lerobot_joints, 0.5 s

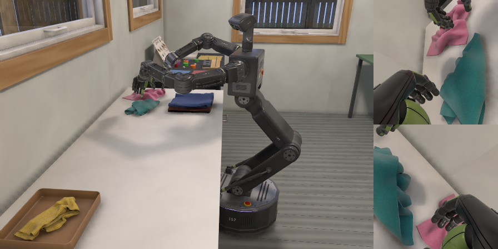R joints 109 7 -118 76 79 -51 58, 604 19 917, 3 -10 -99, 95 31 0, 42, tips 15 18 124, 21 76 125, 4 75 125, -13 76 122, -28 78 109. L joints 83 50 -74 81 89 -58 -29, 614 257 936, 21 12 -97, -60 80 -3, 55, tips 15 -12 124, 21 -82 125, 4 -82 125, -13 -83 122, -28 -85 109. Torso joints 350. Base. Camera -325 2002 1534, 32 -87 -38, -94 -34 0
{"right_j1.pos": 108.6, "right_j2.pos": 7.1, "right_j3.pos": -118.3, "right_j4.pos": 75.7, "right_j5.pos": 79.2, "right_j6.pos": -50.9, "right_j7.pos": 58.0, "right_grip.pos": 44, "right_thumb_x.pos": 14.9, "right_thumb_y.pos": 18.2, "right_thumb_z.pos": 124.3, "right_index_x.pos": 20.9, "right_index_y.pos": 75.6, "right_index_z.pos": 124.9, "right_middle_x.pos": 4.2, "right_middle_y.pos": 75.1, "right_middle_z.pos": 125.4, "right_ring_x.pos": -12.5, "right_ring_y.pos": 76.1, "right_ring_z.pos": 121.5, "right_little_x.pos": -27.6, "right_little_y.pos": 78.2, "right_little_z.pos": 109.2, "left_j1.pos": 82.5, "left_j2.pos": 50.0, "left_j3.pos": -74.5, "left_j4.pos": 80.6, "left_j5.pos": 88.7, "left_j6.pos": -58.2, "left_j7.pos": -29.4, "left_grip.pos": 58, "left_thumb_x.pos": 15.1, "left_thumb_y.pos": -11.6, "left_thumb_z.pos": 124.2, "left_index_x.pos": 21.0, "left_index_y.pos": -81.8, "left_index_z.pos": 125.1, "left_middle_x.pos": 3.9, "left_middle_y.pos": -81.9, "left_middle_z.pos": 125.1, "left_ring_x.pos": -12.9, "left_ring_y.pos": -83.0, "left_ring_z.pos": 121.7, "left_little_x.pos": -27.8, "left_little_y.pos": -85.0, "left_little_z.pos": 109.5, "t1.pos": 350.5, "forward.pos": 0.0, "left.pos": 0.0, "turn_left.pos": 0.0}

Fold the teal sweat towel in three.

{"right_j1.pos": 105.3, "right_j2.pos": 0.7, "right_j3.pos": -118.3, "right_j4.pos": 70.6, "right_j5.pos": 74.5, "right_j6.pos": -62.2, "right_j7.pos": 74.8, "right_grip.pos": 44, "right_thumb_x.pos": 15.1, "right_thumb_y.pos": 18.4, "right_thumb_z.pos": 124.0, "right_index_x.pos": 20.9, "right_index_y.pos": 75.7, "right_index_z.pos": 124.9, "right_middle_x.pos": 4.2, "right_middle_y.pos": 74.7, "right_middle_z.pos": 124.6, "right_ring_x.pos": -12.5, "right_ring_y.pos": 75.9, "right_ring_z.pos": 121.5, "right_little_x.pos": -27.5, "right_little_y.pos": 78.0, "right_little_z.pos": 109.2, "left_j1.pos": 81.9, "left_j2.pos": 38.2, "left_j3.pos": -71.4, "left_j4.pos": 62.0, "left_j5.pos": 97.3, "left_j6.pos": -62.2, "left_j7.pos": -59.8, "left_grip.pos": 58, "left_thumb_x.pos": 15.1, "left_thumb_y.pos": -11.9, "left_thumb_z.pos": 124.3, "left_index_x.pos": 21.0, "left_index_y.pos": -82.2, "left_index_z.pos": 125.1, "left_middle_x.pos": 3.8, "left_middle_y.pos": -82.3, "left_middle_z.pos": 125.0, "left_ring_x.pos": -12.9, "left_ring_y.pos": -83.2, "left_ring_z.pos": 121.7, "left_little_x.pos": -27.7, "left_little_y.pos": -85.0, "left_little_z.pos": 109.5, "t1.pos": 350.7, "forward.pos": 0.1, "left.pos": 0.0, "turn_left.pos": 0.0}
